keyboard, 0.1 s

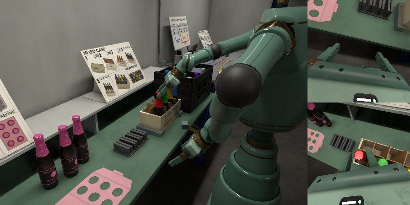R 31 390 971, -64 77 -3, -4 0 100, 42. L 104 526 661, -56 77 32, 49 -1 87, 110. Base. Camera 610, 0 41 91, 100 -1 0

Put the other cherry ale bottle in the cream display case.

R> r5
